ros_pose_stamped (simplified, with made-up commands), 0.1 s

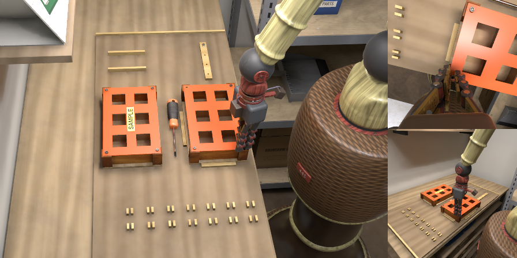R 360 -101 88, 0 1 -100, -10 -100 -1, 8. Base. Camera 978 623 1208, -35 -55 -75, -87 48 5
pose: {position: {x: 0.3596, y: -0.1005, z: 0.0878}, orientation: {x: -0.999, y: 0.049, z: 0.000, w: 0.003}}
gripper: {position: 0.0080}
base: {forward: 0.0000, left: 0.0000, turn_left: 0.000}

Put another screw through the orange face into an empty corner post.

pose: {position: {x: 0.3585, y: -0.1028, z: 0.0884}, orientation: {x: -0.953, y: 0.302, z: 0.000, w: 0.002}}
gripper: {position: 0.0000}
base: {forward: 0.0002, left: 0.0000, turn_left: 0.000}
